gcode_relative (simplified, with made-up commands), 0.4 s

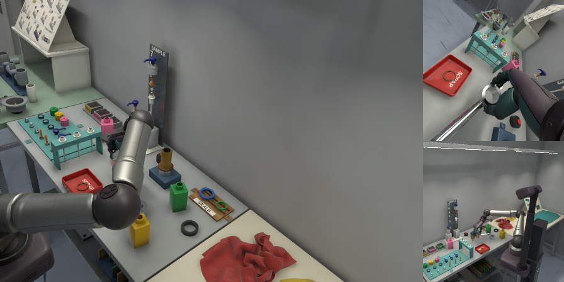R 492 36 113, 3 4 -100, 22 98 5, 47, tips 15 15 125, 23 77 125, 5 76 125, -10 43 55, -22 42 51. Base. Camera -160 -702 857, 72 41 -55, 56 -82 13

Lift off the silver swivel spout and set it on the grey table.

G91 G1 X-11.2 Y10.9 Z-47.3 A0.1 B-0.8 C13.2 S31.8
